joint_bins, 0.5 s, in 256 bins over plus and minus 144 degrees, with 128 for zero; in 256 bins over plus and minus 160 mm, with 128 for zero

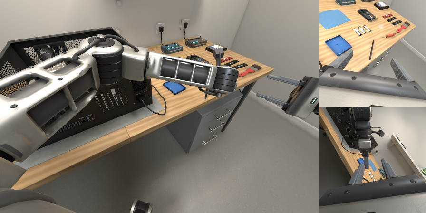R joints 27 29 7 83 -70 82 -132, 519 -225 167, 32 95 0, 38 -13 92, 50. L joints 89 1 -101 80 -144 71 89, 591 -80 104, 81 -7 -59, -8 -100 0, 110. Torso joints 345. Camera 118 20 410, 68 18 -71, 25 -97 0

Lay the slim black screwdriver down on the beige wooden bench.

done
